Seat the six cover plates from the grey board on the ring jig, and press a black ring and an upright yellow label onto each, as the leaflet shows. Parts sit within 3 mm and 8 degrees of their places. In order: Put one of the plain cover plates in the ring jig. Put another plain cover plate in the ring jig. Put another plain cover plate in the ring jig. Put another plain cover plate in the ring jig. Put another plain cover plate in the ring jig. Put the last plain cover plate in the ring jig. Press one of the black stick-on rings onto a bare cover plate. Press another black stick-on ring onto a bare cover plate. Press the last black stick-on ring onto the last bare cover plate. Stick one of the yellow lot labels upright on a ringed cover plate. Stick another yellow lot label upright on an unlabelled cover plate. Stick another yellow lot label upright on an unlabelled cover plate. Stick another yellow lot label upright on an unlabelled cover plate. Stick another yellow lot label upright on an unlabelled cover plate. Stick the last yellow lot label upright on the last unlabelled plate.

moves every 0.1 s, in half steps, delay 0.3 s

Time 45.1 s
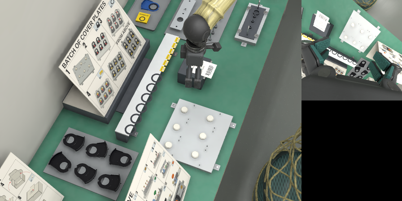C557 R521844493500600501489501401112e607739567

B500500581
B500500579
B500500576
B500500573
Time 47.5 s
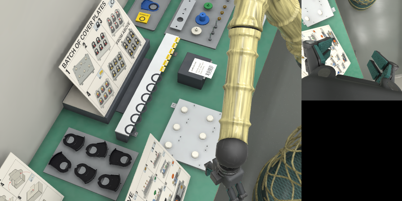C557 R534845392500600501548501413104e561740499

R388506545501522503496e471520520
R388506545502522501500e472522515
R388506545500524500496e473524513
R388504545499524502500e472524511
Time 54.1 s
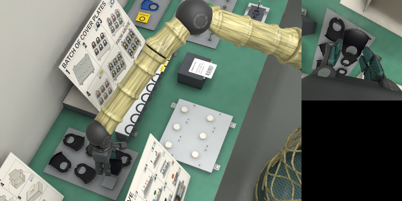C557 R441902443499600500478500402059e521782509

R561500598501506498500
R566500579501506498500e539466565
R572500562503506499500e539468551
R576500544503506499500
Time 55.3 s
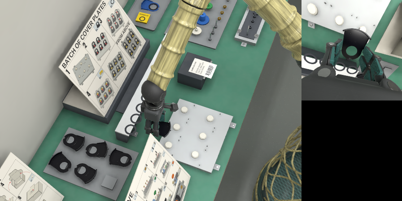C557 R488903479500600500466500406059e545756538

R602508437499504497500e526472422
R579530450499504497500e508490420
R551550468499504497500e487508423
R523554482e478520441
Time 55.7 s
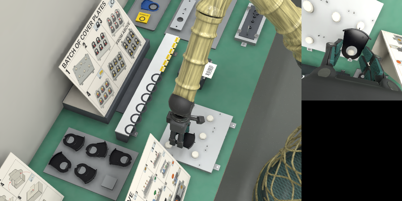C557 R511903465499600500462500408059e552747521

R507544493498500499500e477522462
R501526498e484514480
R500510500e493506489
R500504500e499502494
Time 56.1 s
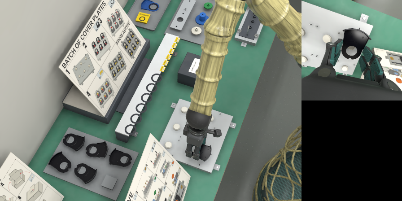C557 R523912458500600501459501409059e551747504

Re501500498
hold
hold
hold
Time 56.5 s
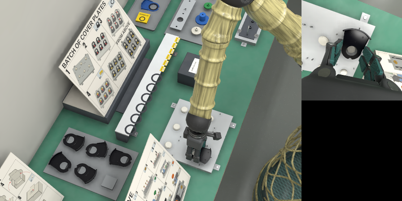C557 R524916458500600500460500409059e549749501

R500514500
R499528502
R499530502
R500524500
R502512501
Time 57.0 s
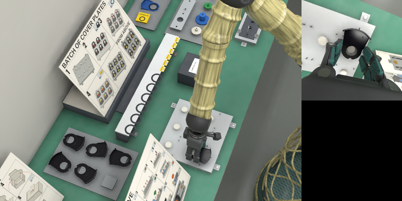C557 R523917458500600500460500409059e549749500

R500504500500500500514
R500502500
hold
hold
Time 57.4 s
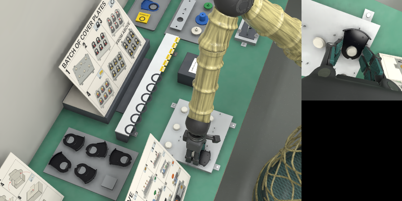C557 R523922458500600500460500409059e546752496

hold
hold
hold
hold
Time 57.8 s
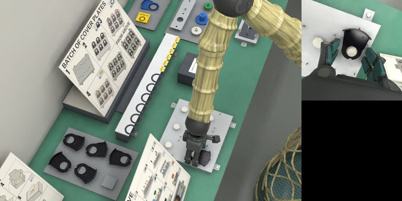C557 R523922458501600500460500409073e546752496

R501476498e510486521
R501452498e523474546
R502430501e533464564
R497422505500498500500e537464576
R475434513500496500500e523480579
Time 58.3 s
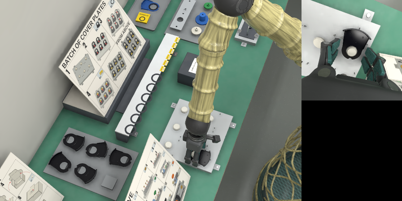C557 R523920458500600500460500409073e547751497

R449454524500494500500e501502581
R418476540500490500500e478522583
R394492551500488500500e464538584
R388500554502488501500e459548576
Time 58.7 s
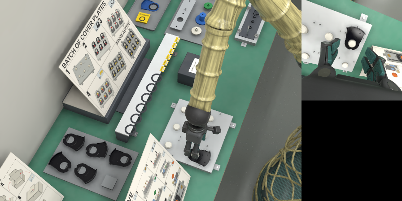C557 R521905459500600500461500408073e554745513

R387500551502486501500
R386498542502486501500
R385496532502486501500
R383498520501486503500e458554528
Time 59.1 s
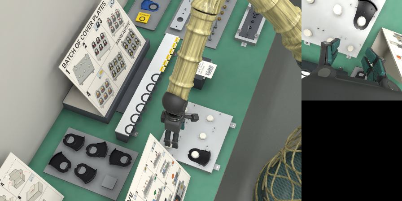C557 R501902469500600500469500405073e547752531

R382498511499486502500e456558517
R382498499499486502500e453556496
R382498484501488503500e450556478
R382498473501488503500e447558464
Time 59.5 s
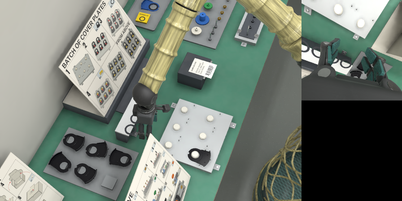C557 R476902477501600500479500402073e538763541

R379498466501486503500e447562452
R382500463501486503500e448564444
R387506462499486502500e450568440
R413526469499490502500e458566447
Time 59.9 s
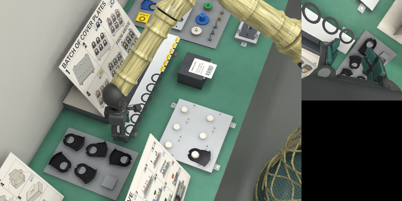C557 R450901475501600500489500401073e527776538

R443550478501494503500
R471554486
R492542490
R502526494
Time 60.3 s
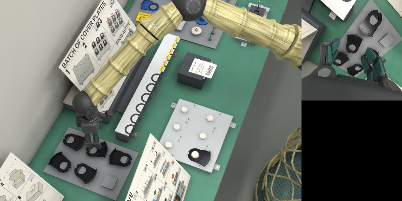C557 R426903468502600500498500400073e517791526

R502510497
R501504498499500502500
hold
hold
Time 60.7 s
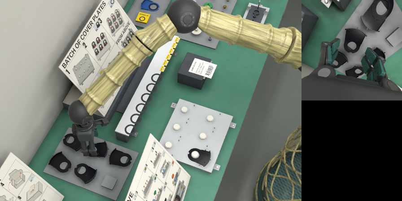C557 R423913467501600501500501400073e513798521

R502498501
hold
hold
hold
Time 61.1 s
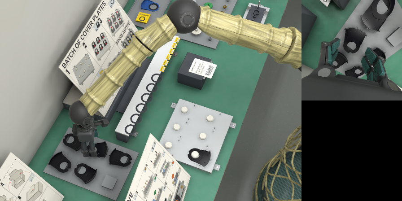C557 R422914466500600500500500400073e513798521

R503518499500498500500
R502536501
R502542501
R500534500
R503518499
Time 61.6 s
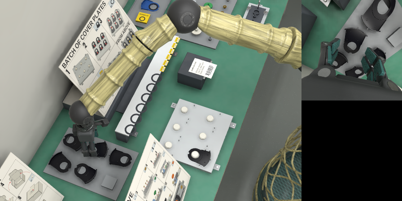C557 R423915467500600500500500400073e513799521

Re497508508
hold
hold
hold
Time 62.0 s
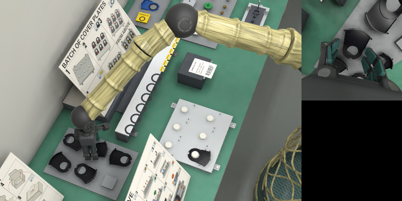C557 R423923467500600500501500400073e511802520

R500498500500500500481
hold
hold
hold
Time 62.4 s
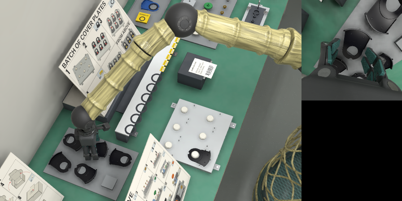C557 R423922467500600500501500400073e511803521

R501506498
hold
hold
hold
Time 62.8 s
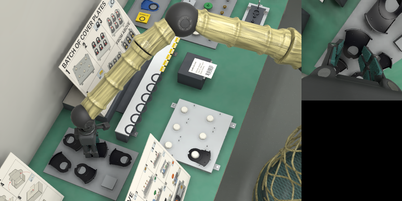C557 R423922467500600500501500400054e511803522

hold
R502502501502500501519
hold
hold
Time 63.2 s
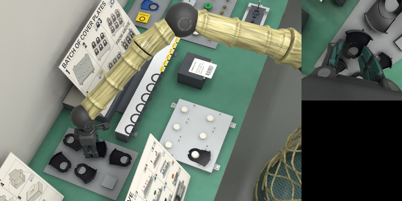C557 R423922467500600499500499400054e511803521

hold
R501498498
hold
hold
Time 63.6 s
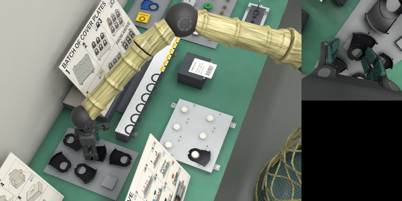C557 R423922467500600500500500400073e511803521

hold
R501482498
R501464498
R503460499
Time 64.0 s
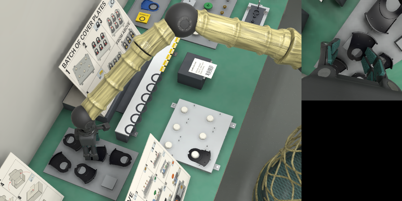C557 R423922467500600500500500400073e511803521

R503468499
R500478500
R500488500
hold
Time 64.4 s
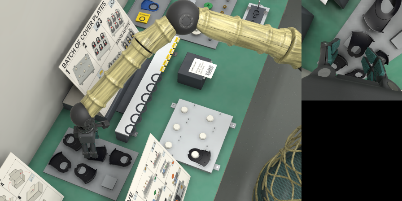C557 R423917467500600500500500400073e513800522

hold
hold
hold
hold
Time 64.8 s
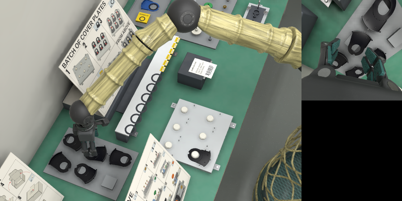C557 R423914467500600500500500400073e513798522

R492498479500516500500
R481498452498538499493
R468498423500560500500
R464498411501572498500e489532401
R470498424500560500500
R479500451500542500500
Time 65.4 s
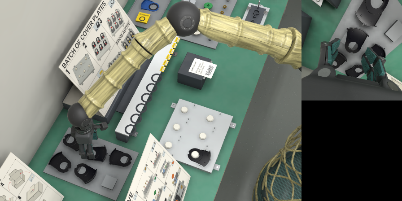C557 R421914462500600500487500401071e512799516

R488498474499524502500
R495498485499510502500
hold
hold
